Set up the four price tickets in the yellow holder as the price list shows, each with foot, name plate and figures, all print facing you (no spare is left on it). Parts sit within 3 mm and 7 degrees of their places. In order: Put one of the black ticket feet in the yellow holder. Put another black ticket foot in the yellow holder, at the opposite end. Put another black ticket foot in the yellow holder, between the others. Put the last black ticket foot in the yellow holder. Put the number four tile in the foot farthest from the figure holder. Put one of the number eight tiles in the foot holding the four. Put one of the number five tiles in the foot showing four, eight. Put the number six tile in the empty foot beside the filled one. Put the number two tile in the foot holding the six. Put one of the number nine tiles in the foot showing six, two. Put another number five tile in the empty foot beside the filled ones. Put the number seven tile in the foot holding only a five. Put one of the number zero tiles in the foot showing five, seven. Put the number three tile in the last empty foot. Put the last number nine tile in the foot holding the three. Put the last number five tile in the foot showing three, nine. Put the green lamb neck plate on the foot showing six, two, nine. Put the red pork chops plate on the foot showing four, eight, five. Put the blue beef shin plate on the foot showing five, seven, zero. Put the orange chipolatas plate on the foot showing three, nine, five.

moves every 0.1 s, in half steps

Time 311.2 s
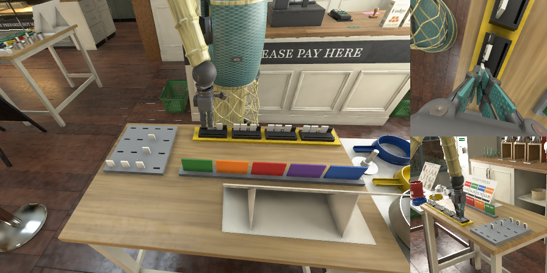C543 R495632418500600500489500401005e461472470

hold
hold
R500502500
R502506499
R502508499
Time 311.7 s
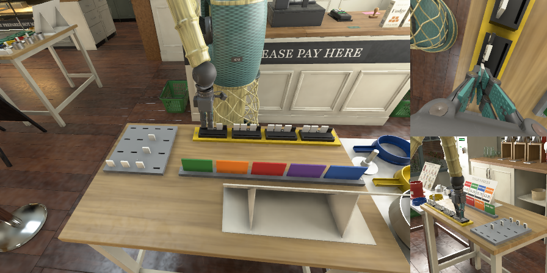C543 R495633418500600500489500401005e460473469

R502508499500500500514
R500504500
hold
hold
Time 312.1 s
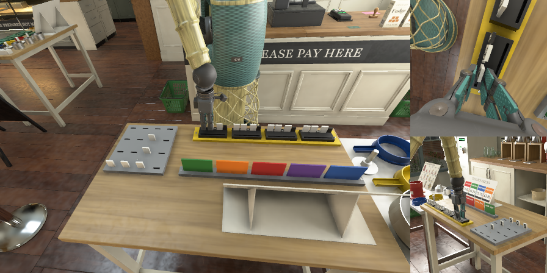C543 R495634418500600500489500401020e461473468

hold
hold
R500484500
R497466499500500500503e479486525
R483450489e457484534
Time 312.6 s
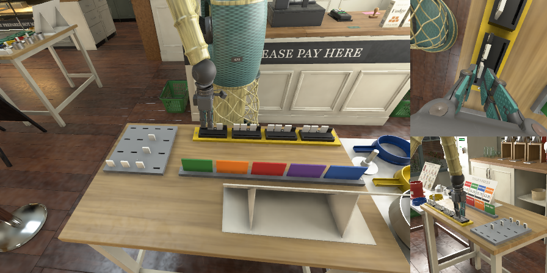C543 R495629418500600500489500401023e459472471

R461444473e440490536
R429452451e423502529
R405466435e414518516
R394478427e415528506
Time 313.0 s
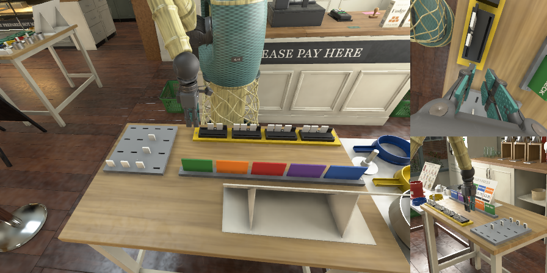C543 R478620406500600500489500401023e443472477

R390486424e423534500
R390494424e431538493
R390498424e437542488
R388504425e442546483
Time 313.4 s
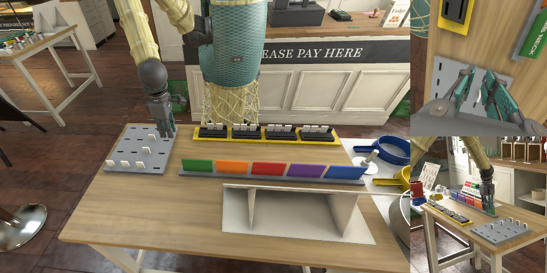C543 R454618390501600501489501401023e427481476

R391508426e449548480
R398514431e457548478
R408516437e465548476
R427520448e474542475
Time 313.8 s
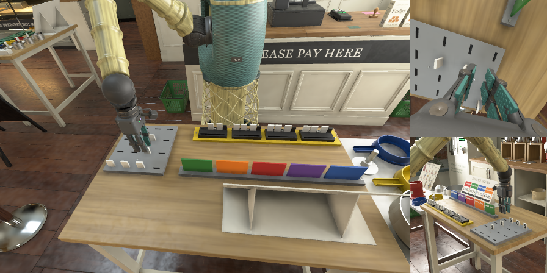C543 R433621376501600501489501401023e416491471

R446522461e482534478
R470522477e492522484
R489518492
R500512500
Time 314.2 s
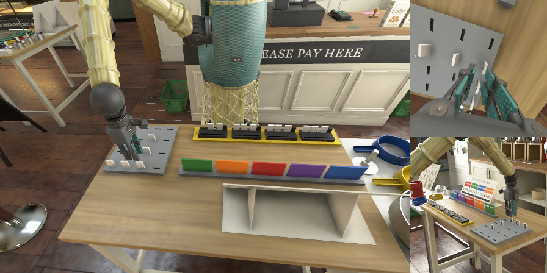C543 R427626372500600501489501401023e413497468

hold
hold
R502500499
hold
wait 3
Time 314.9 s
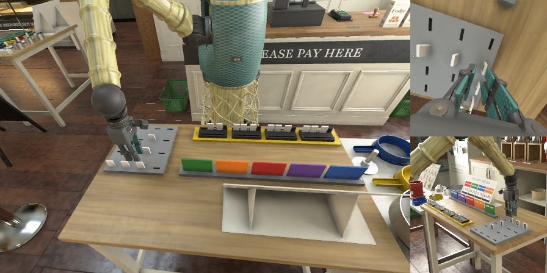C543 R427626372500600500489500401023e413497467

R501504493
R500512487
R499526485
R500536491
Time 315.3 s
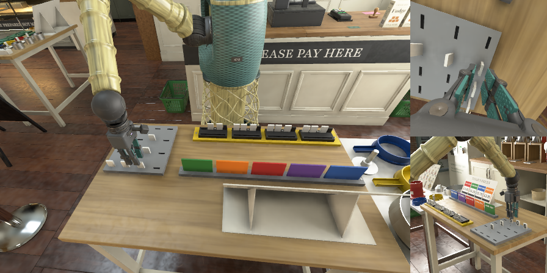C543 R427630369500600500489500401023e414499464

R501534497
R500526500e495514491
R501518502
R500510500
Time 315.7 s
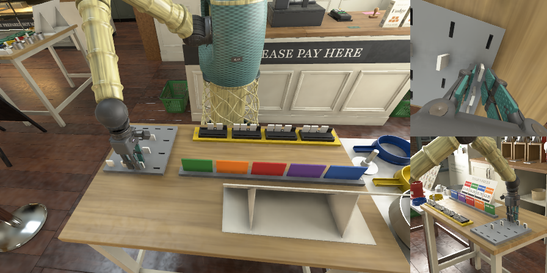C543 R427636369500600500489500401023e414503462

R502504499
hold
R501498502500500500477
hold
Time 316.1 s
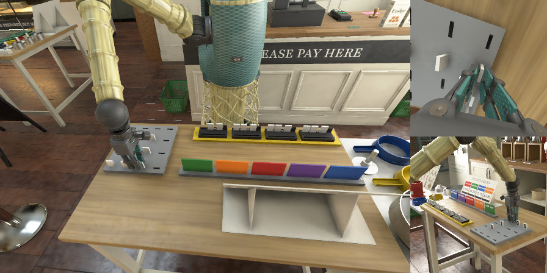C543 R427636369500600500489500401007e414503461

hold
hold
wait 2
R502488499
R502476499
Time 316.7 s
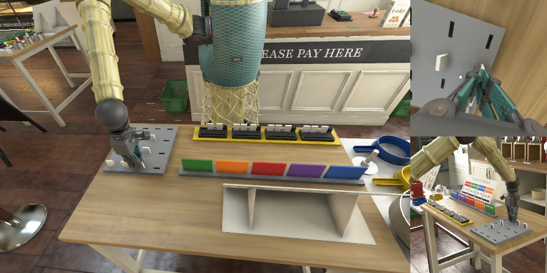C543 R427635369500600500489500401005e414503462

R502456499
R504442503e498474526
R514440513e501468531
R529446525498500501500e510458533
